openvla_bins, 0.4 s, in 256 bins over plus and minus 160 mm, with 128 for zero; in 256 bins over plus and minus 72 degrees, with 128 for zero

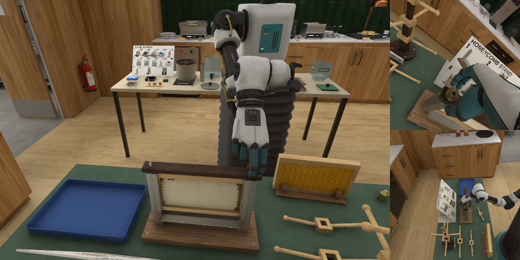R 143 84 539, 3 86 51, -11 51 -86, 41, tips 14 19 125, 23 74 126, 6 75 125, -10 41 63, -22 40 56. Base. Camera 599, -2 -86 -50

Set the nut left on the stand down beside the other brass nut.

128 129 128 130 201 171 61 129 139 126 128 121 127 128 123 127 128 128 129 128 128 129 128 128 128
